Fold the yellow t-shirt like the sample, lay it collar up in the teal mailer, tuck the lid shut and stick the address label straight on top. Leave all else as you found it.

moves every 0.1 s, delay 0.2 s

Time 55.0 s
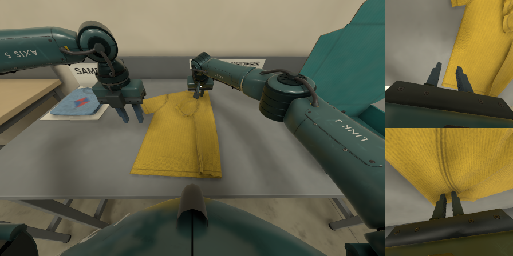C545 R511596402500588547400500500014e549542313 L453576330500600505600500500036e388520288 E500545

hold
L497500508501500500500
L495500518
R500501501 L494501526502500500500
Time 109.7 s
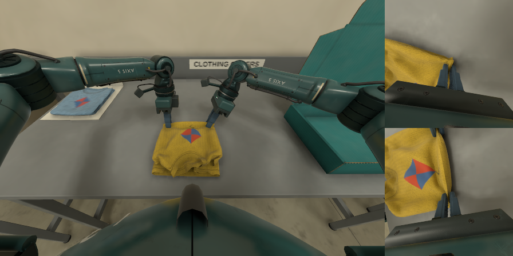C545 R515595346458589483500519598007e592545305 L476597346500598481500519598007e418532309 E500545

R501491499 L500489498
R501489498 L500489498501500501500
R500488498 L500488497
R500486497 L500486497501500500500
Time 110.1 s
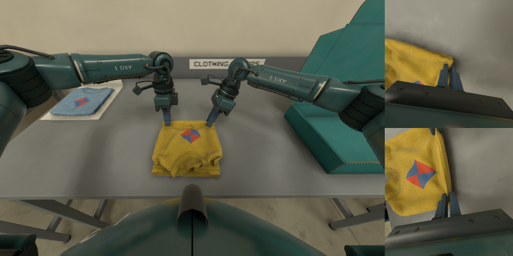C545 R515592346458589483500519598006e592543304 L475594346500598482500518598006e417530308 E500545

R500485497 L500485497501500500500
R501484497 L500484497501500500500
R501483497 L500483496502500500500
R500481496 L499482496502500500500
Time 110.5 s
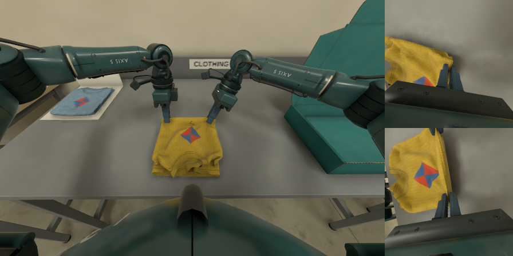C545 R515587344458589483500519598006e593541304 L476588344500599484500516599006e416526307 E500545

R500481495 L499481495502500500500e496486495
R500480495 L500479495502500500500
R501478494 L500478494502500500500
R500476492500501500500 L500476493502500500500
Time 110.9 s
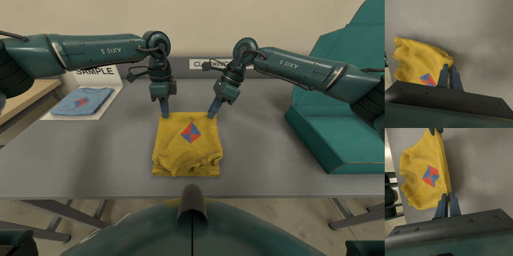C545 R515579343458589483500519598006e593537303 L475580343500599487500513599006e414521305 E500545

R500475490e504485496 L499475491503500501500
R500473488499502500500 L499473489504501501500
R500471486 L499471488504502500500
R499470485499503501500 L499470489504503500500
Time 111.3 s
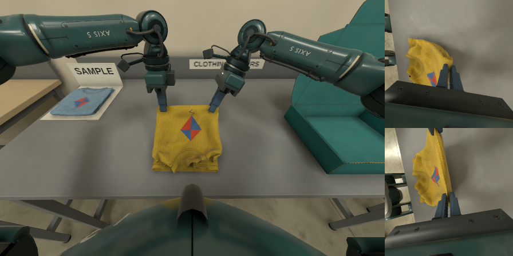C545 R515569339458589483500519598006e595531302 L475570339500600491500509600006e412516302 E500545

R499470485499503501500 L499470489504503501500
R499471486499504500500 L499471490504504501500
R499472488500504500500 L498472493503504501500
R498473491500505501500 L497473498503505501500
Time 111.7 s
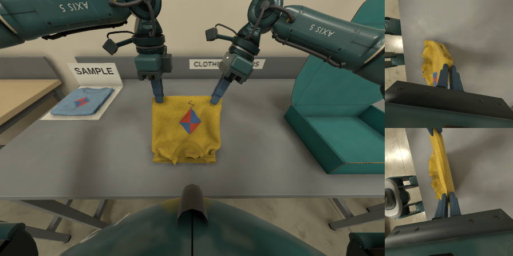C545 R515556333456588484504520598006e597526300 L475557335499600497505503600006e410510299 E500545

R497475494500506501500 L498475502503506501500
R495477494500509500500 L497476505502508501500
R494478492500510500500 L496479506502510501500e503491496
R496486494500507500500 L497486505502508500500e502493496
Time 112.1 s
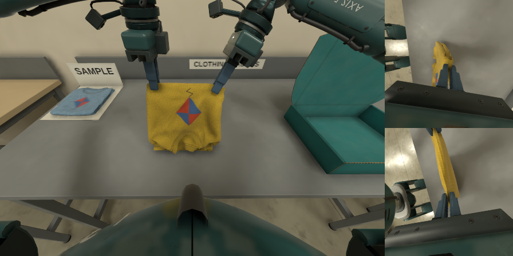C545 R514545329454588487512520597006e597521298 L474546334498600501512499599006e411506297 E500545

R499495498
R500500501499501500500e501497498
hold
hold
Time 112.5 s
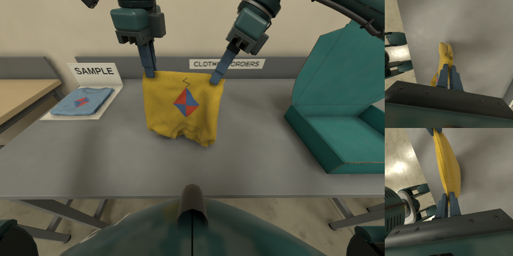C545 R512540327453588491520520596006e597518297 L473541336498600503521497598006e411504296 E500545

hold
R500500500
hold
hold
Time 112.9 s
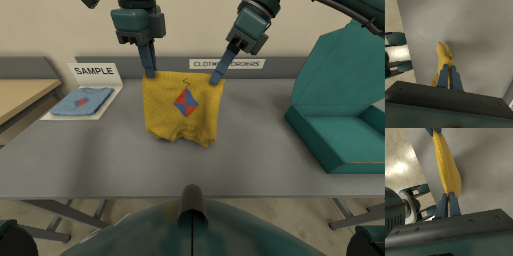C545 R512540328453588491520521596006e597518297 L473541336498600503521497598006e411504296 E500545

hold
hold
hold
hold
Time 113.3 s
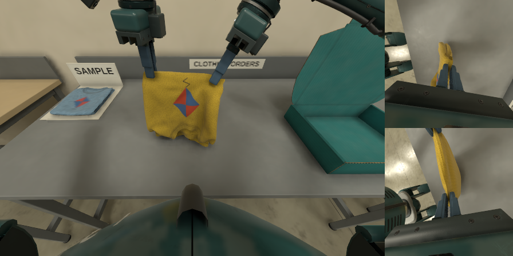C545 R512540328453588491520521596006e597518297 L473541336498600503521497598006e411504296 E500545

hold
hold
hold
hold
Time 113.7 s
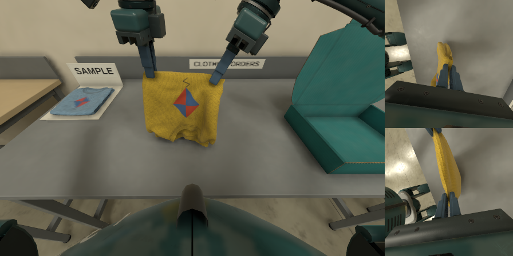C545 R512540328453588491520521596006e597518297 L473541336498600503521497598006e411504296 E500545

hold
hold
hold
hold
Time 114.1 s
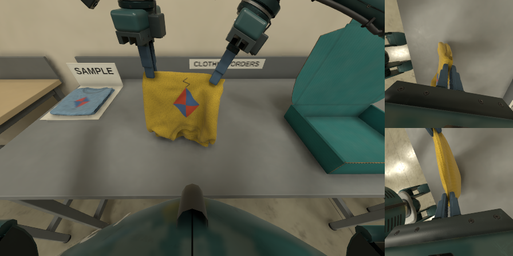C545 R512540328453588491520521596006e597518297 L473541336498600503521497598006e411504296 E500545

hold
hold
hold
hold
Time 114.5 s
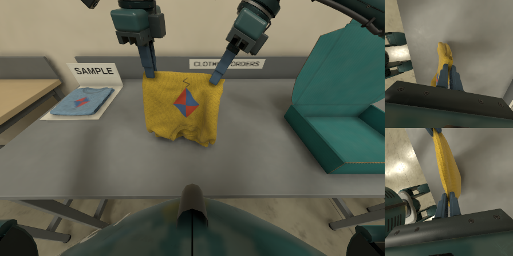C545 R512540328453588491520521596006e597518297 L473541336498600503521497598006e411504296 E500545

R495491495501507500500 L497491505501507500500
R490483490501515501500 L495482510501514501500
R486479487501519501500 L494478511502518501500e505489496
R485481488500520501500 L495481512502520500500e504488494
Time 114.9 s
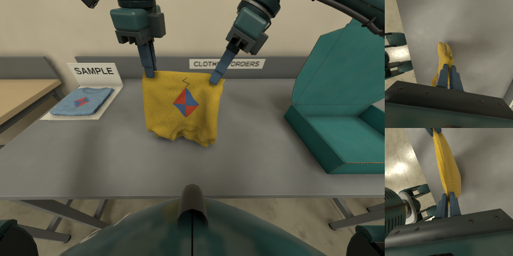C545 R511538326452588494526520594006e597515295 L472539337498600504527496596006e412503296 E500545

R483483488500520500500 L495484512502520500500
R482486488501520500500 L495486512502520500500
R482489489501519500500 L496488511502519500500e504496499
R483492490501518501500 L497491510502518500500e504493497
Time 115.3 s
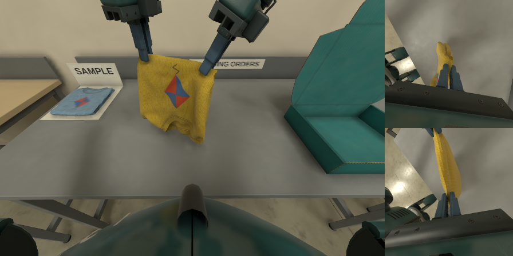C545 R504530321452587508551521583006e595507293 L470531342499600507553494585006e414500295 E500545

R483493492501518501500 L498493509502517501500e504494498
R482494493501517501500 L498494509502516501500
R482495494500516500500 L498495510502516500500
R481495495500516500500 L498495509501516500500
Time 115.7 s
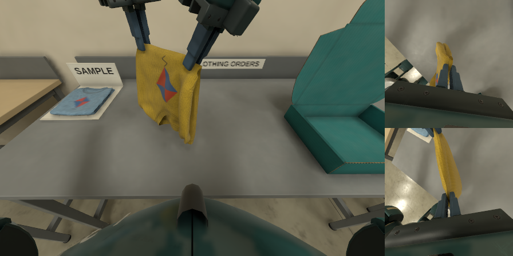C545 R497526318455587521571520567006e589498291 L469527346501600509573493568006e415498294 E500545

R481495496501516500500 L498495509501516500500
R481495497501516500500 L499496508502515500500
R482496498501515500500 L499497508502514500500
R482497499501515500500 L499497508501514500500
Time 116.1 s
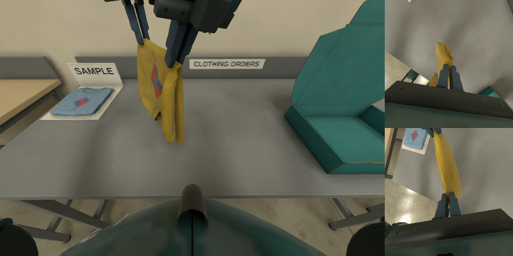C545 R488525315461587531584520550006e580491289 L468525350504599510586491550006e416500296 E500545

R482497499501514500500 L499497507501514500500
R482497500501514500500 L499497506501513500500
R483498500500513500500e475487491 L499498506501512500500
R484498500500512500500 L499499506501512500500
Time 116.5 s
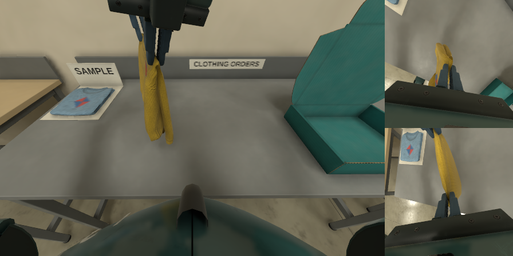C545 R481523315469587538593519531006e569484286 L468524353506599511595490531006e418501297 E500545

R484499501501511500500 L499499505501512500500
R485499501501510500500 L499498504501511500500
R486499501501510500500 L500499503501509500500
R488499501500509500500 L500500503501508500500
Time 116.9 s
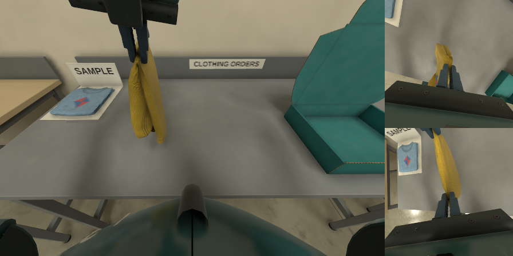C545 R474523316476587543597519515006e558480283 L468524355508599511598490514006e419501298 E500545

R489500502500508500500 L500500503501508500500
R490500502501507500500 L499500503501507500500
R494500501 L500500502500504500500
hold
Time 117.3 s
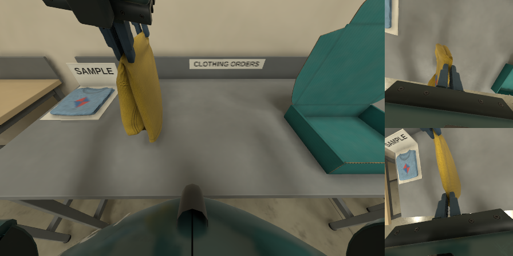C545 R469522316482587546598519503006e550479281 L468523356510599511599490502006e419502298 E500545

hold
hold
hold
hold
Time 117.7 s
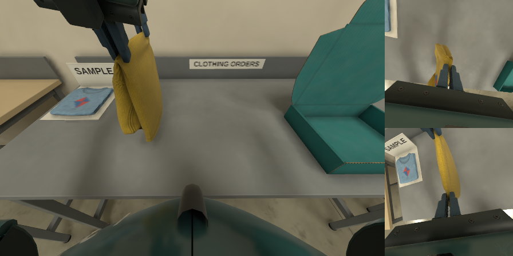C545 R468522317483587547598518501006e550479281 L467523357510599510599490500006e419502298 E500545

hold
hold
hold
hold
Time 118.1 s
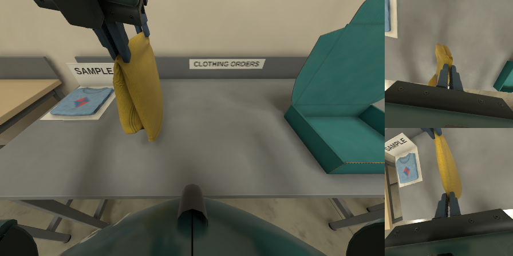C545 R468522317483587547598518501006e550479281 L467523357510599510600490500006e419502298 E500545

hold
hold
hold
hold
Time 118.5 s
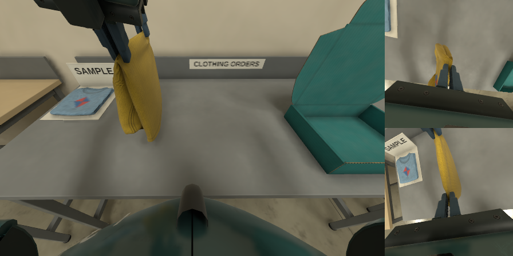C545 R468522317483587547598518501006e550479281 L467523357510599510600490500006e419502298 E500545

hold
hold
hold
hold
hold
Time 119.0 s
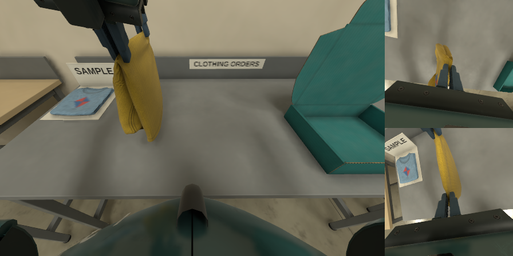C545 R468522317483587547598518501006e550479281 L467523357510599510600490500006e419502298 E500545

hold
B499498500
B499496500
B499494500
B500491500
B500489500
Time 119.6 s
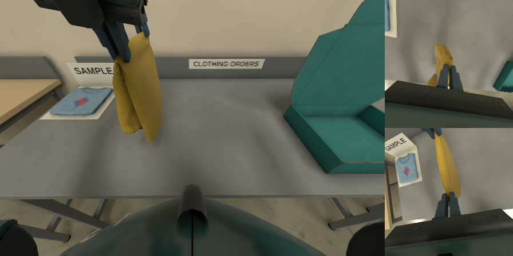C545 R468522317483587547598518501006e550479281 L467523357510599510600490500006e419502298 E500545

B499486500
B498484500
B498482500
B498480500
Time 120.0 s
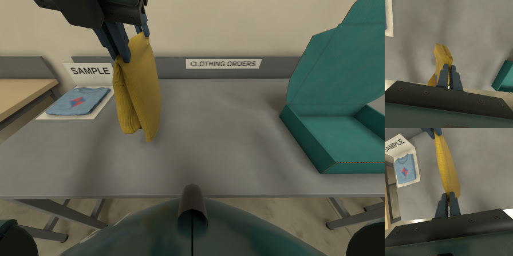C545 R468522317483587547598518501006e550479281 L467524357510599510599490500006e419502298 E500545

L500500500 B498478500
B498475500
B498473500
B498472500
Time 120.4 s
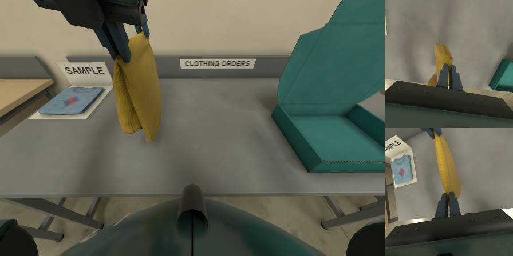C545 R468522317483587547598518501006e550479281 L468523356510599510600490500006e419502298 E500545

B498470500
B497468499
B497466499
B497465500
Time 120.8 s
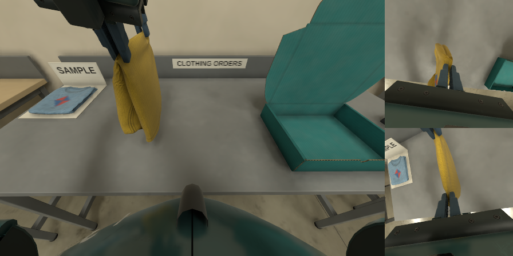C545 R468522317483587547598518501006e550479281 L467523356510599510599490500006e419502298 E500545

B497464500
B497463500
B497461500
B497460500
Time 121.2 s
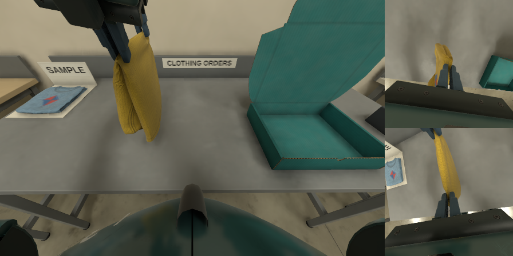C545 R468522317483587547598518501006e550479281 L467523356510599510599490500006e419502298 E500545

B497460500
B497460499
B496459499
B496458500
